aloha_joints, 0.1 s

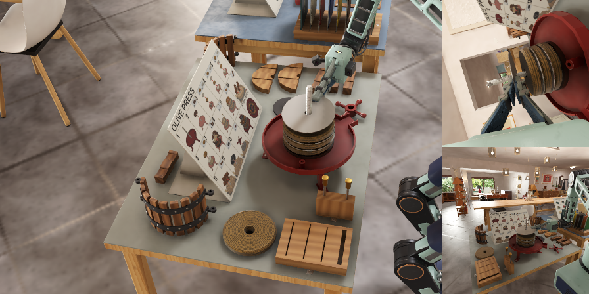R joints 31 55 -8 107 71 96 -75, 468 -11 204, 27 96 -10, -3 -10 -100, 2. Torso joints 316. Base. Camera 306 1280 1274, 25 -68 -69, -96 -26 -9
[0.546, 0.957, -0.136, 1.868, 1.246, 1.682, -1.307, 0.02, 0.316, 0.000, 0.000, 0.000]

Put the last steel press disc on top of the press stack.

[0.550, 0.992, -0.133, 1.852, 1.246, 1.671, -1.324, 0.00, 0.317, 0.000, 0.000, 0.000]
